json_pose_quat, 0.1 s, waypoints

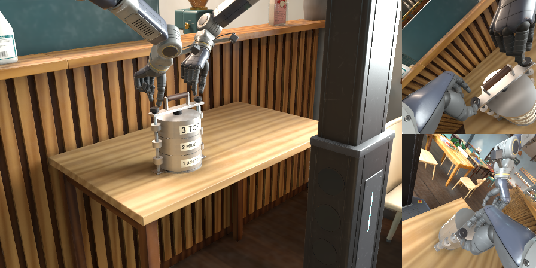R 484 -94 239, -4 10 -99, -38 92 11, 20, tips 15 23 124, 15 71 126, 7 43 74, -10 40 66, -21 39 60. L 489 81 241, 12 -3 -99, -98 16 -13, 19, tips 16 -23 124, 15 -71 126, 7 -43 74, -10 -40 66, -21 -40 60. Base. Camera -528 814 579, 70 -63 -34, -68 -74 -2
{"right": {"position": [0.484, -0.094, 0.239], "rotation": [0.009, 0.196, -0.979, -0.055], "gripper": 0.020, "thumb": [0.015, 0.023, 0.124], "index": [0.015, 0.071, 0.126], "middle": [0.007, 0.043, 0.074], "ring": [-0.010, 0.040, 0.066], "little": [-0.021, 0.039, 0.060]}, "left": {"position": [0.489, 0.081, 0.241], "rotation": [0.036, -0.647, 0.760, -0.052], "gripper": 0.019, "thumb": [0.016, -0.023, 0.124], "index": [0.015, -0.071, 0.126], "middle": [0.007, -0.043, 0.074], "ring": [-0.010, -0.040, 0.066], "little": [-0.021, -0.040, 0.060]}, "base": [0.000, 0.000, 0.000]}

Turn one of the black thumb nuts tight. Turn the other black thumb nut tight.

{"right": {"position": [0.484, -0.091, 0.223], "rotation": [0.027, 0.449, -0.891, -0.054], "index": [0.016, 0.071, 0.126], "middle": [0.007, 0.043, 0.073], "ring": [-0.010, 0.041, 0.064]}, "left": {"position": [0.489, 0.081, 0.225], "rotation": [0.049, -0.824, 0.563, -0.036], "gripper": 0.018, "thumb": [0.016, -0.024, 0.124], "ring": [-0.010, -0.040, 0.065], "little": [-0.022, -0.040, 0.059]}}
